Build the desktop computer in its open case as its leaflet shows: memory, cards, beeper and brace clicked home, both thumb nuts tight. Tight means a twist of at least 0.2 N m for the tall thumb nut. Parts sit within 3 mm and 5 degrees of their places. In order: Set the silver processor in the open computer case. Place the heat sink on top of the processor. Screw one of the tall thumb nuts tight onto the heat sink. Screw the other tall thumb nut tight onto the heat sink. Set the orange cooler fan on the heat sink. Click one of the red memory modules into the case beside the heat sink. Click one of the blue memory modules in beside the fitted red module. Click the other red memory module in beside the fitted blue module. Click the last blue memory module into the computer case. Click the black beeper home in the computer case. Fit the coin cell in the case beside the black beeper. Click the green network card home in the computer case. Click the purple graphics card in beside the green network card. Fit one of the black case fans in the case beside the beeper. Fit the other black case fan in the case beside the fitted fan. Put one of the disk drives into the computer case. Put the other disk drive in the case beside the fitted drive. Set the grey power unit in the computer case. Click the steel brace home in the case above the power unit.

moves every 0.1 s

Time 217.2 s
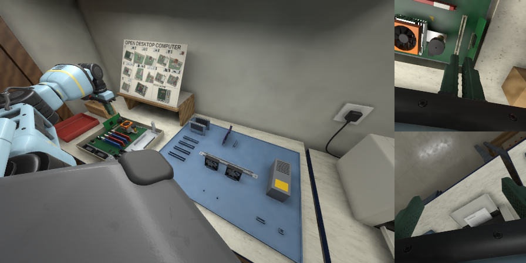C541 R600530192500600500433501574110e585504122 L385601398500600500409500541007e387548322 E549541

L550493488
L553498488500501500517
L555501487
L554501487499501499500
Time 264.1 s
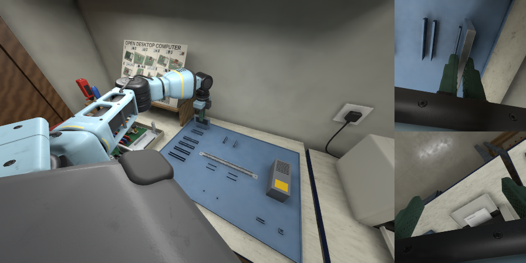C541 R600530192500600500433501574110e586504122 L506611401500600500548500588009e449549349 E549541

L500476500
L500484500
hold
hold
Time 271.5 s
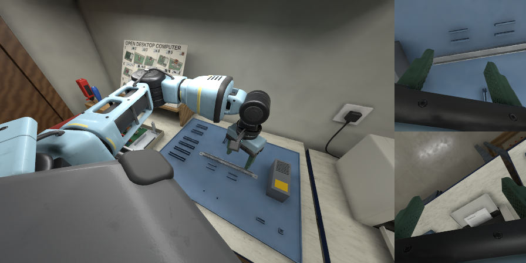C541 R600530192501600500433501574110e585504122 L540600323500600499436500576072e467543347 E549541

L551500490500487499500
L551500490500487500500
L550500490500487500500e547499478
L550500489500487499500e545498475
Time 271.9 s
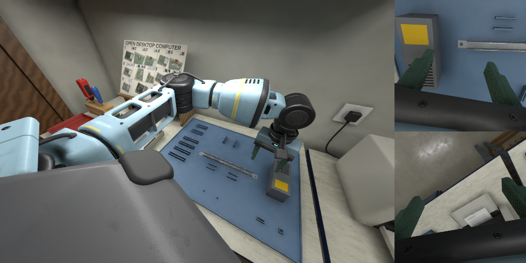C541 R600530192501600500433501574110e585504122 L562600318500600499421500562072e488543339 E549541

L545500491501488499500e538499475
L537500493501490499500
L524500496500493499500
L510500499
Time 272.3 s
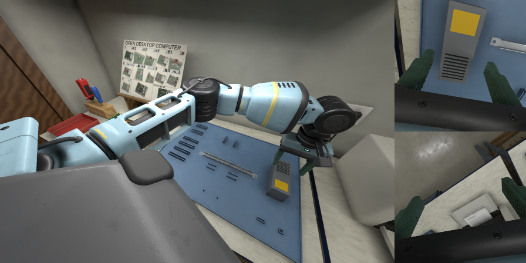C541 R600530192500600500433501574110e585504122 L578599315500600500413500549072e503543329 E549541

hold
hold
hold
L500510501
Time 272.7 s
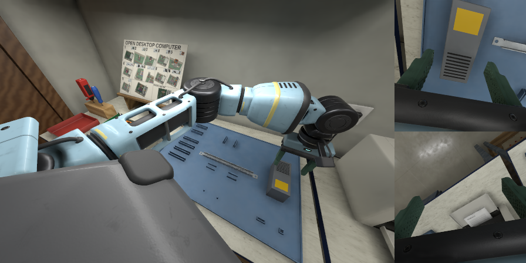C541 R600530192500600500433501574110e585504122 L579599315501600500413501549072e503543329 E549541

L499521501501500501500
L499527501
L500526500
L500523500
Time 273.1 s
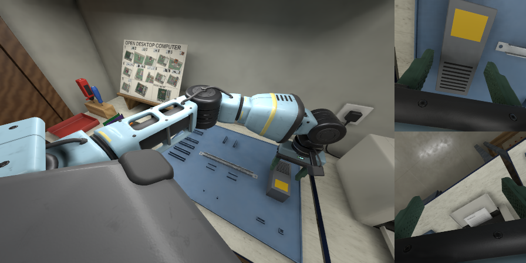C541 R600530192500600500433500574110e585504122 L579610315500600500413500549072e503549328 E549541

L500520500
L500516501e500505499
L500514500
L500508500
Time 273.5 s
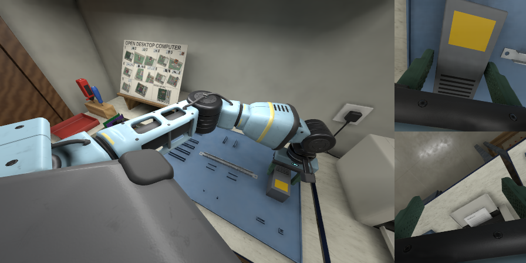C541 R600530192500600500433501574110e585504122 L579617315500600501413500549072e504552328 E549541

hold
hold
L500499500500500500460
L500500500500500500460
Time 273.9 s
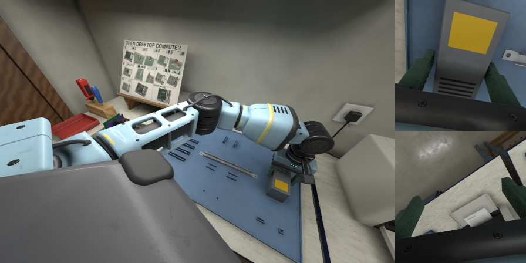C541 R600530192500600500433500574110e586504122 L579618315500600501413500549069e504553328 E549541

L500500500500500500460
L500500500500500500460
L500499500500500500490
L500492500500500500490
L500483500500500500490
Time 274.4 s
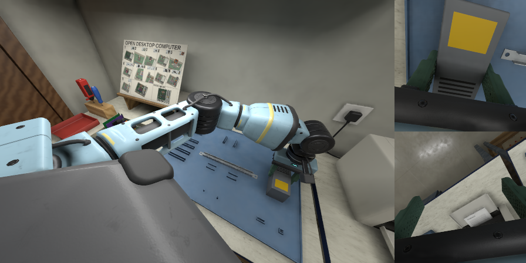C541 R600530192500600500433500574110e585504122 L579618315500600501413499549058e504552328 E549541

L501475500
L500472500
L500480500
hold
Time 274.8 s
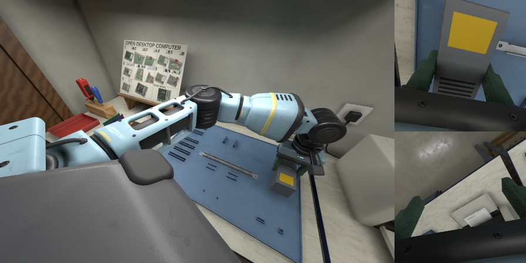C541 R600530192500600500433500574110e585504122 L579608315500600501413500549058e503548329 E549541

hold
hold
L495483501
L488469504e488482510
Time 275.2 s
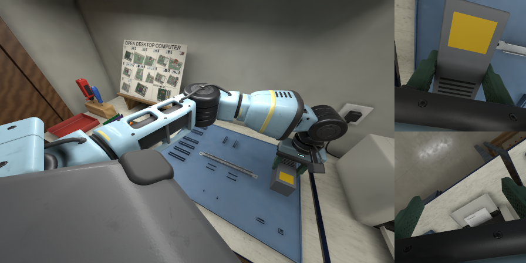C541 R600530192500600500433500574110e585504122 L578606315500600500413499549058e502547329 E549541

L475465510e477480518
L461472515e464485525
L454479518500499500500e456490527
L451487519e455494524
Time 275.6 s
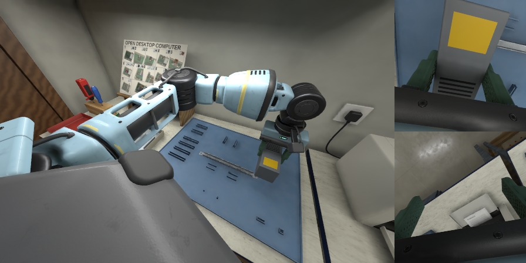C541 R600530192500600500433500574110e585504122 L560593322500600501412500548058e488540339 E549541

L450493518e453496521
L450496518499499500500e451499518
L449498519e448500515
L449498520500499501500e449499511
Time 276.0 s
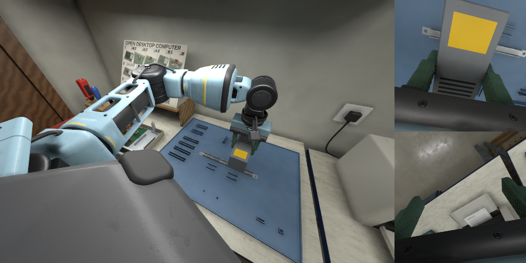C541 R600530192500600500433500574110e585504122 L538593330500600500412500547058e466540347 E549541

L449498519500499501500e449500507
L450498519e447502504
L450499519500499500500e448502500
L450499518
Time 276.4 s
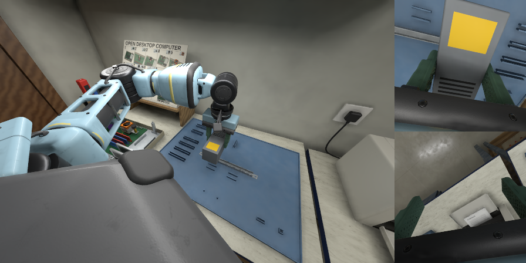C541 R600531192500600500433500574110e586505122 L516593338500600500411500546058e443541349 E549541

L450497518500499500500
L450498518
L451498519
L450499519500499501500
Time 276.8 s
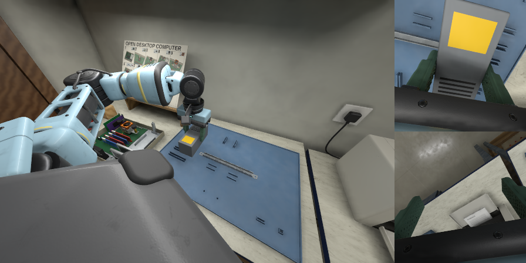C541 R601531192500600500433500574110e586505122 L497593345500600500411500545058e420543344 E549541

L450498519
L451498518500499500500
L451498518
L450498519500499500500
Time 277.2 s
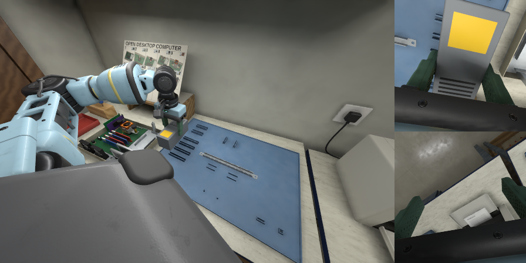C541 R601531192500600500433500574110e586505122 L472593355500600500410501544058e400545334 E549541

L450497519e466506474
L450498518500499501500e471508475
L450498518e474507476
L451497519500499500500e477504476
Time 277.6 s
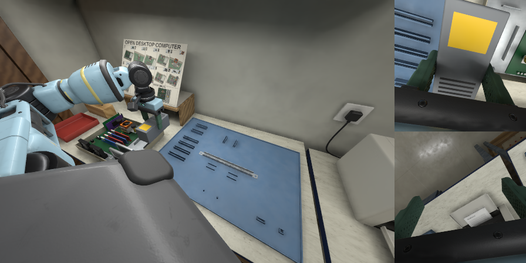C541 R600529192501600500433501574110e585504122 L452592361500600499410500543058e387546322 E549541

L451498519e480504477
L453501518500499500500
L466506512
L482510507501499501500
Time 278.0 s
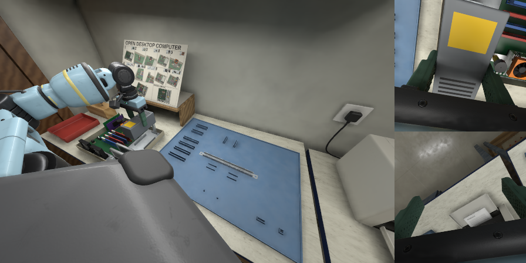C541 R600530192500600500433501574110e586504122 L432595369501600499409501542058e380548313 E549541

L493508503
hold
hold
hold
hold
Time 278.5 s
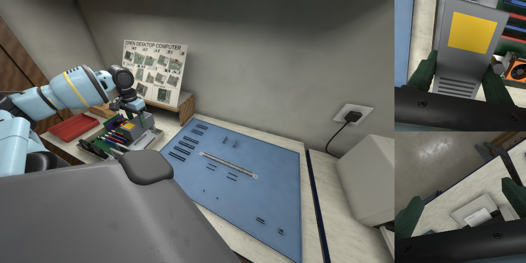C541 R600530192500600500433501574110e586504122 L431597369500600500409500542058e379548312 E549541

L501508500
L501519500
L500524500
L500524501500500499500e500503500
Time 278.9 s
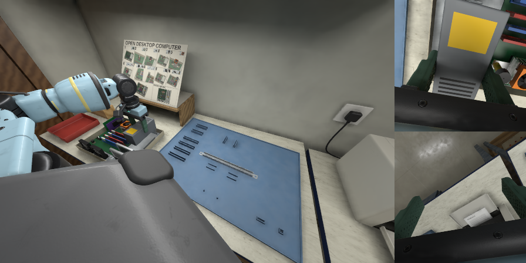C541 R600530192500600500433501574110e586504122 L431606369500600500409500542058e379547312 E549541

L500520500e500504501
L500514499
L501506500
hold
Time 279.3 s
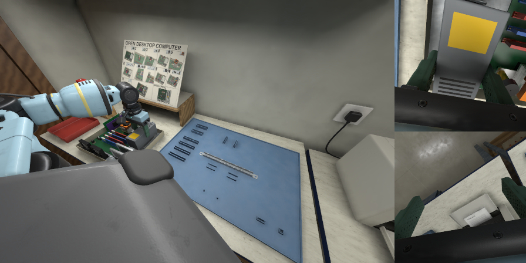C541 R600530192500600500433501574110e586504122 L431612370500600500409500542058e380548313 E549541

hold
hold
hold
L499503499
L499507499500499501500
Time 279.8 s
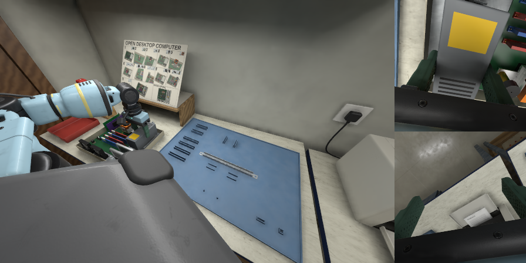C541 R600530192500600500433501574110e586504122 L431613370501600500409501542058e380548313 E549541

L499507500
L500504500
L500505500
L500507500
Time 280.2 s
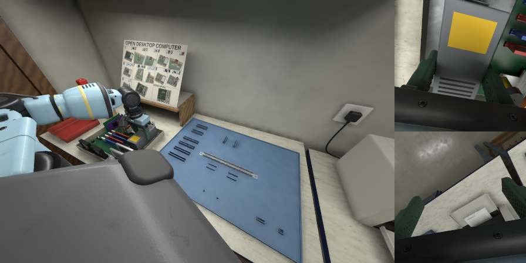C541 R600530192500600500433501574110e586504122 L431617370500600500409500541058e380548313 E549541

L500505500
L500501500
hold
hold
L500502500501500500514
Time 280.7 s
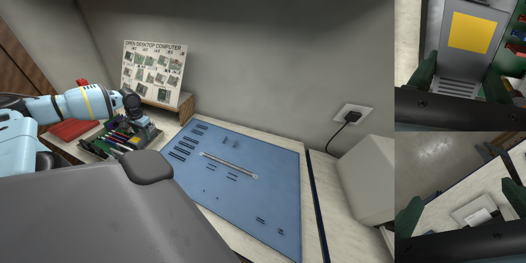C541 R600530192500600500433501574110e586504122 L431618370500600500409500541058e380548314 E549541

L500502500501500500506
hold
hold
hold
hold
